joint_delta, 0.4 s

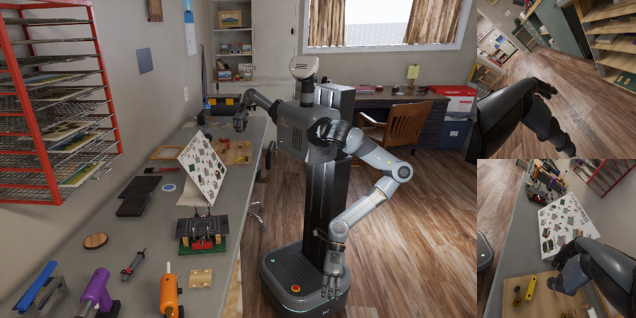R joints -50 26 82 131 105 -102 -46, 127 -535 970, 0 0 -100, 92 39 0, 22, tips 17 28 124, 25 66 124, 6 66 124, -13 40 67. L joints -53 37 -9 116 -21 -43 84, 239 435 634, 0 0 -100, -71 -70 0, 96, tips 17 13 122, 29 -106 123, 6 -107 125, -18 -107 121. Torso joints 604. Base. Camera 902 1078 1568, -38 -83 -41, -90 43 -4

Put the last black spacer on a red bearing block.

R502468472507473509471507t500496500i500504500m500503500r500500500 B500500500
